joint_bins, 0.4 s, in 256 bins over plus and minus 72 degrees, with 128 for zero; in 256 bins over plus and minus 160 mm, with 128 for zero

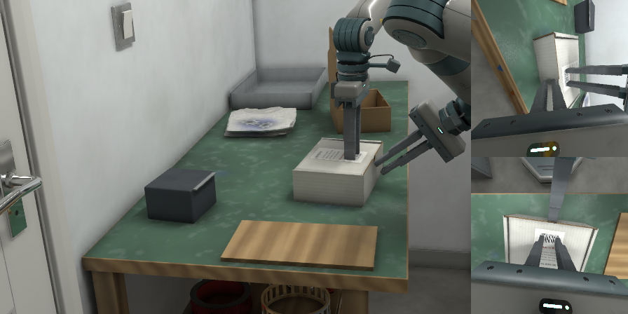R joints 125 12 -125 95 -56 65 74, 595 -29 83, 2 0 -100, 16 99 0, 30. L joints 117 5 -119 139 -135 86 46, 526 -19 56, 78 -12 -61, 61 -9 79, 12. Torso joints 524. Base. Camera 499 1317 543, 25 -91 -32, -97 -24 -7

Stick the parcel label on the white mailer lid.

132 128 129 129 131 130 128 59 128 128 128 128 128 128 128 24 127 128 128 128
